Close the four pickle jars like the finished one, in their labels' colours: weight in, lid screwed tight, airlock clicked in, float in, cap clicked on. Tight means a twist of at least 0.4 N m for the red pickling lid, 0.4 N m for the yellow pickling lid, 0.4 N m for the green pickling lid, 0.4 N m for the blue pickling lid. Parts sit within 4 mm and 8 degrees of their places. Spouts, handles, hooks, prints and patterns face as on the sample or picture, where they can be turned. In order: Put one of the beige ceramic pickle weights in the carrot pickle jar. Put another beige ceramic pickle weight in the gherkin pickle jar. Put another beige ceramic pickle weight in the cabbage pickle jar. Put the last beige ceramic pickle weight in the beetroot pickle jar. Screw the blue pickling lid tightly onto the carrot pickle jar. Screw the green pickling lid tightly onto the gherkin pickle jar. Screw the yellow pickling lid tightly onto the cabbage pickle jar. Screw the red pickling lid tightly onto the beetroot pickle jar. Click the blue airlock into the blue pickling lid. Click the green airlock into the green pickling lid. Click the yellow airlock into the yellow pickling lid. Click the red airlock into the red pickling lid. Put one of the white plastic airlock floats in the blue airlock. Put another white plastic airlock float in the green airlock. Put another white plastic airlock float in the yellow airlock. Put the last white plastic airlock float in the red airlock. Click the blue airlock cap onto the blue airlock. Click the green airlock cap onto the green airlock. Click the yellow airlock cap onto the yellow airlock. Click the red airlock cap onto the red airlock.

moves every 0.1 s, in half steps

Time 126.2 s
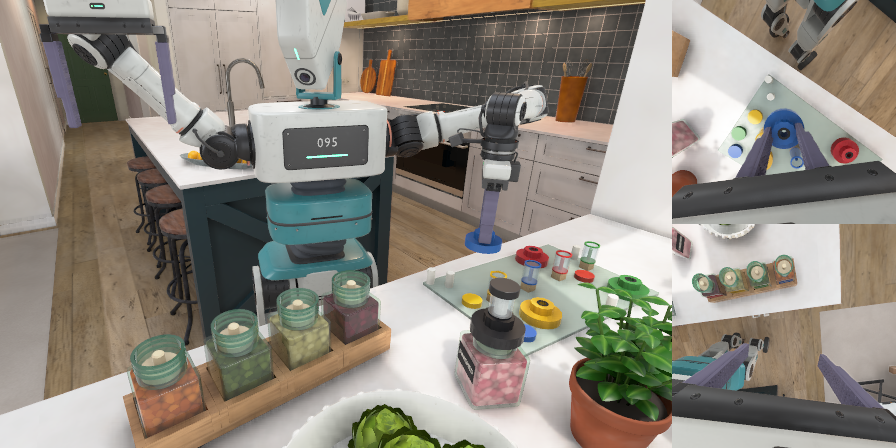C522 R422526415500600500403500474128e388494472 L586591450500600501529499596042e626530515

L504450404498468501500
L504450404498466501500
L502450406498464499500
L504450406499464498500e455462431
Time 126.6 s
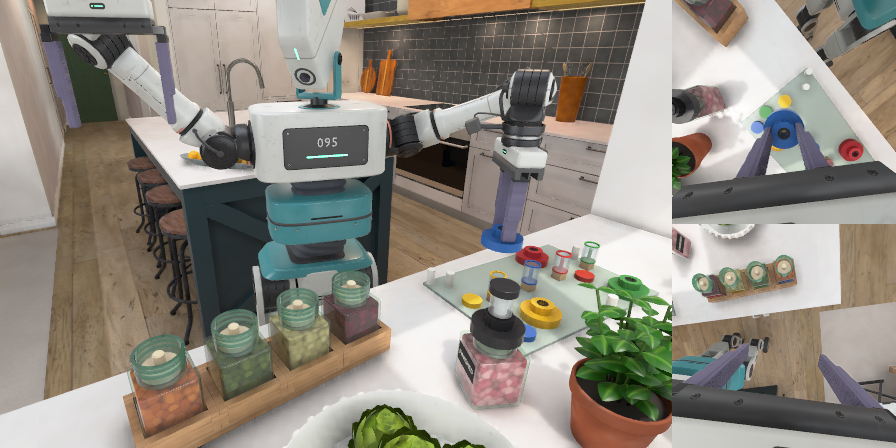C522 R422526415500600500403500474128e388494472 L586580429500600501503499600042e618521499

L504450406498464499500e448462429
L504450406498466499500e442470428
L505452410498468499500
L504460422498472501500
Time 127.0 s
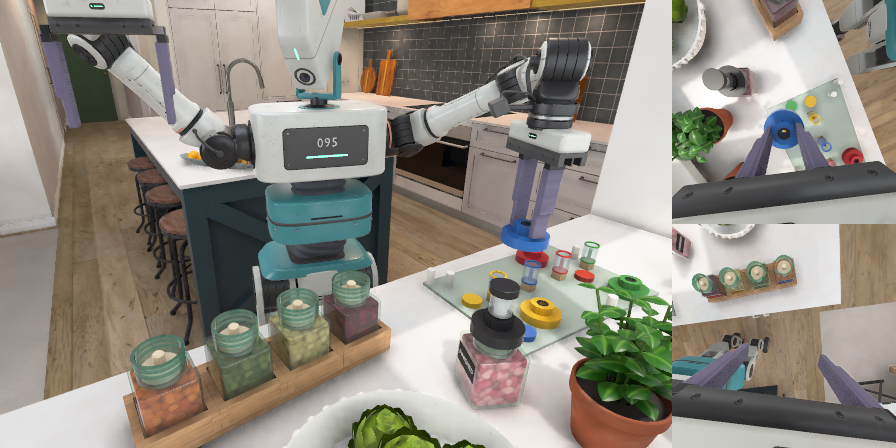C522 R422526415500600500403500474128e388494472 L586569409500600501478499597042e605514482

L505470439498478499500
L504484468499488498500
L502494491
hold
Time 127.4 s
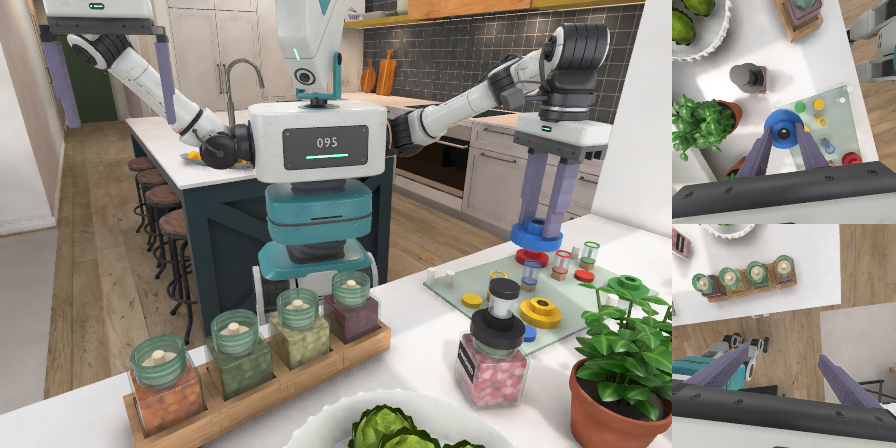C522 R422526415500600500403500474128e388494472 L587566403500600501470499595042e598514475

hold
L502500499
B500500496
L500500500 B500500487
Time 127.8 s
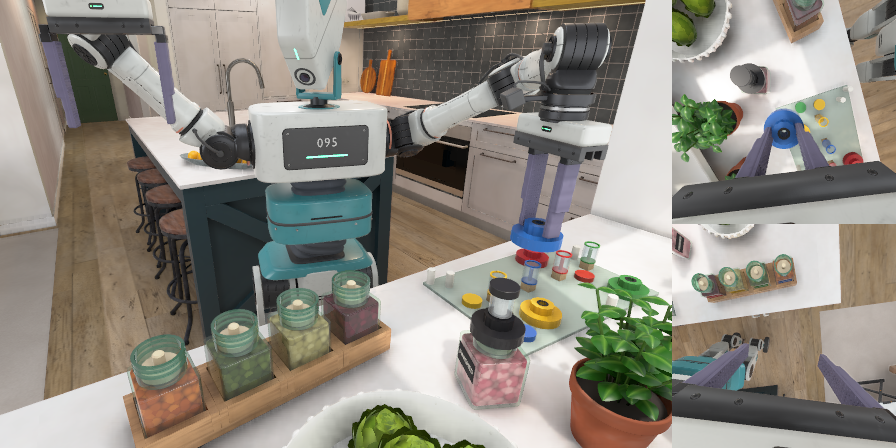C522 R422526415500600500403500474128e388494472 L587566402500600500471500596042e598514475

B500500478
B500500469
R498500501 L498500499 B500500461
L498500499 B500500453
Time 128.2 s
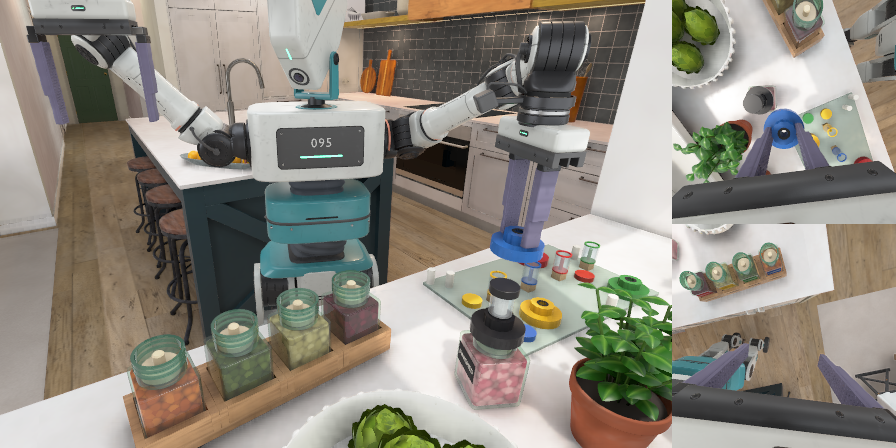C522 R412525422500600500401500483128e384494482 L575566394500600501480500598042e593514465

B500500446
R498500501 B500500439
B500500434
R499500502 L498498501 B500500429
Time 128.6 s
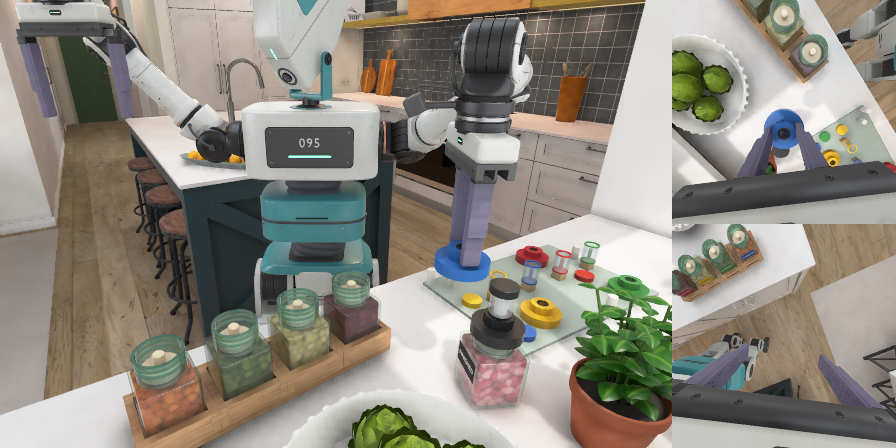C522 R392526440500600500400500505128e378494502 L546566379500600501501499600042e580514447

L498500501498500501500 B500500426
B500500423
L500498500 B500500421
B500500420
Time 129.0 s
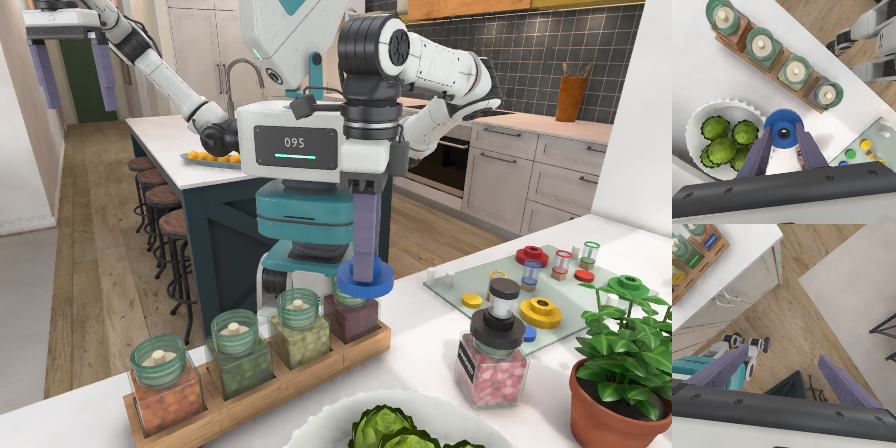C522 R376526467500600500404500528128e377494529 L510566370500600500525500597042e561514428

B500500421
L500500500 B500500422
B500500425
B500500428
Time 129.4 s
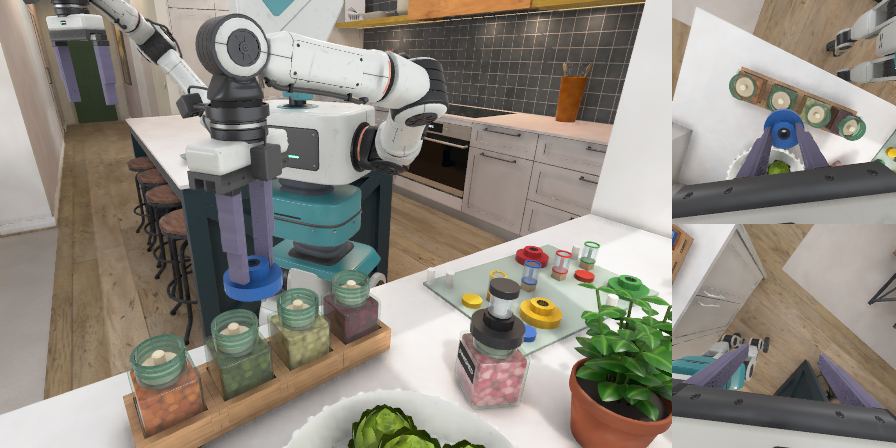C522 R366526495500600500414500550128e382494556 L473566370500600500547500588042e536514414

B500500433
B500500438
B500500445
L502500499 B500500452
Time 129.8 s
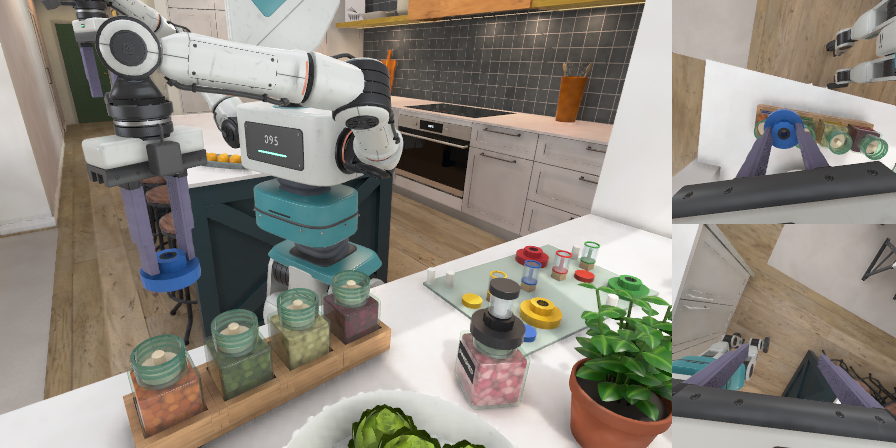C522 R363526519500600500424500565128e390494577 L445566375500600500562500578042e514514407

R499500498 B500500459
B500500467
B500500476
R501500498 L501500498 B500500485
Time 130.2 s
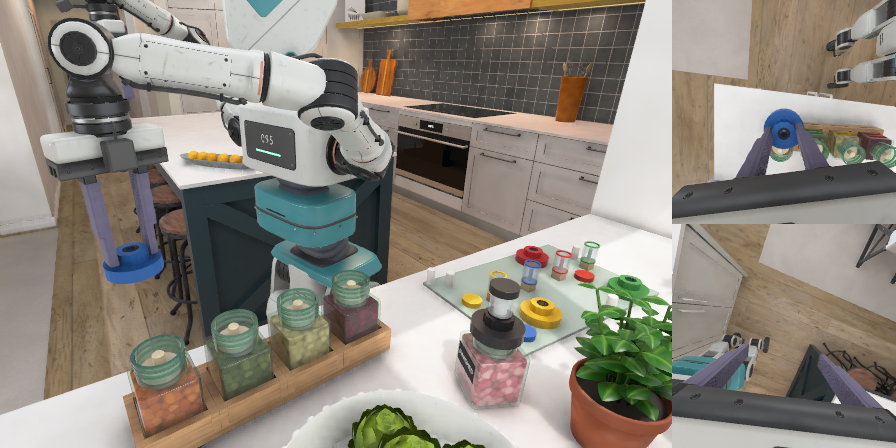C522 R363526530500600500430500572128e397494587 L433566380500600500569500572042e502514405

L503500497 B500500493
hold
hold
hold
hold
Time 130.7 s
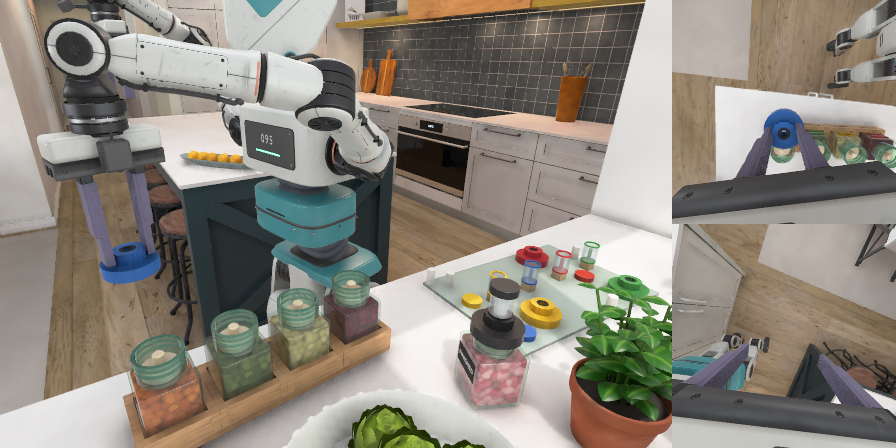C522 R363526531500600500431500572128e397494588 L432566380500600500570500572042e501514405

L503500481
L505500464
L504502462
L504500468
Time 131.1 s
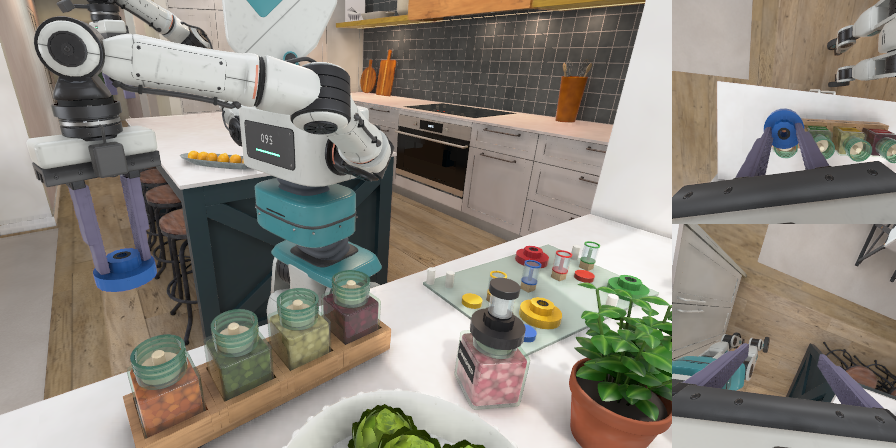C522 R363526531500600500431500572128e397494588 L432566374500600500570500572042e499515405

L502498483
L501500496
hold
hold
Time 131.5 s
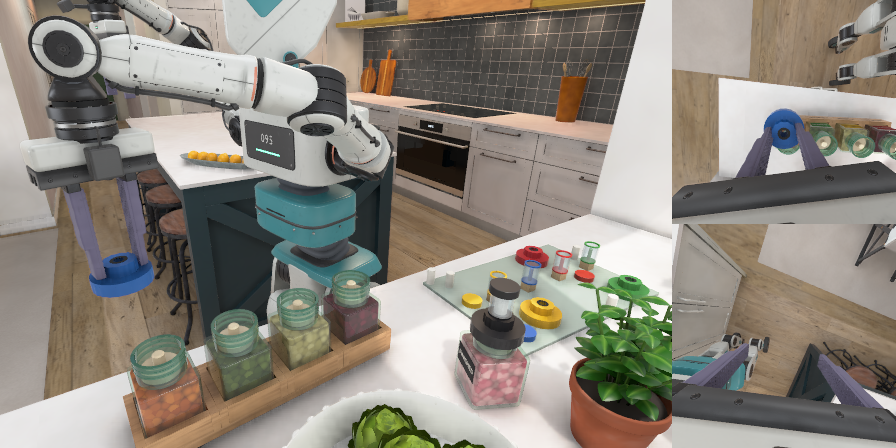C522 R363526531500600500431500572128e397494588 L433566372500600500570500572042e498516405

L515512486498500501500
L534524470499500502500
L551536458499500504500
L556542454
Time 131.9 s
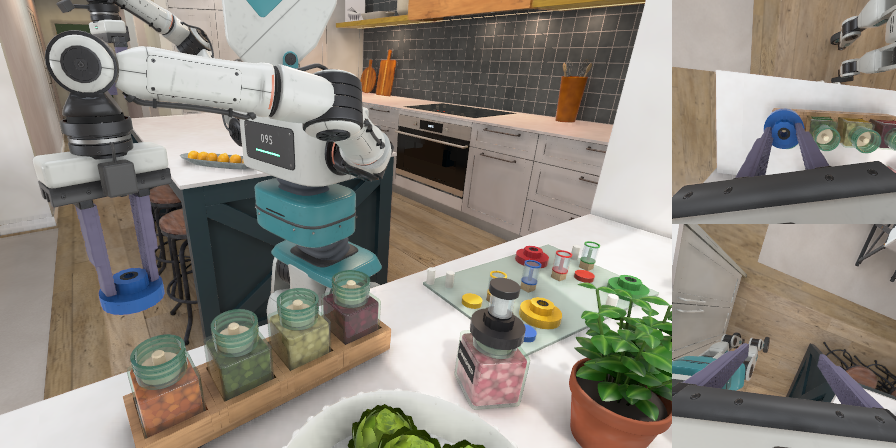C522 R363526531500600500431500572128e397494588 L439571366498600499570502571042e505518402

L549548460499500502500
L536550470496500501500
L518542483496500501500
L505532495497500503500
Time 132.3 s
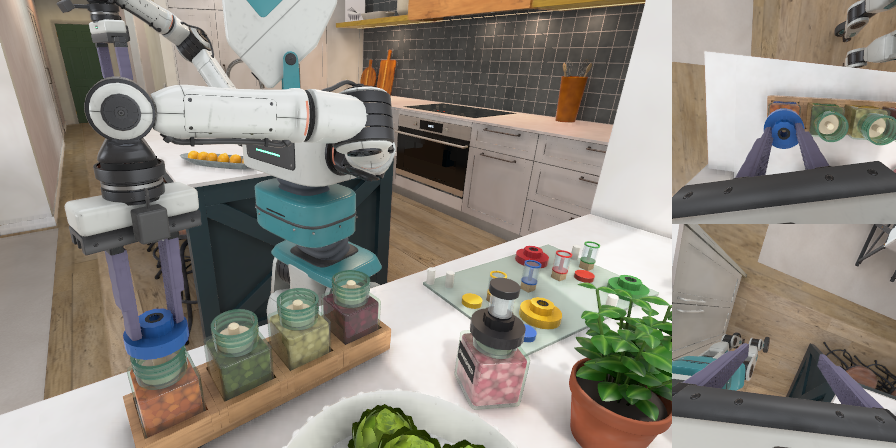C522 R363526531500600500431500573128e397494588 L447581359497600497570504571042e514523398

L500520500
L500508500
L497502497
L495500495
